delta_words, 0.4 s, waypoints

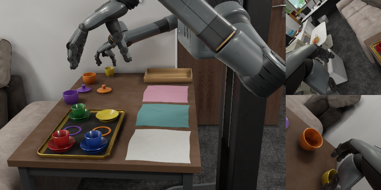R -217 490 1662, 7 97 24, -94 -1 33, 72, tips 16 2 124, 28 91 125, 6 91 125, -13 40 67. L -103 195 702, 0 100 0, 100 0 9, 96, tips 17 13 122, 29 -106 123, 6 -107 125, -18 -107 121. Base. Camera 584, -2 38 92, 100 4 0

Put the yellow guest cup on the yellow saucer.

R right 5 down 12 away 51 tipaway 0t500499500i500500500m500500500r500500500 L right 0 B500500500
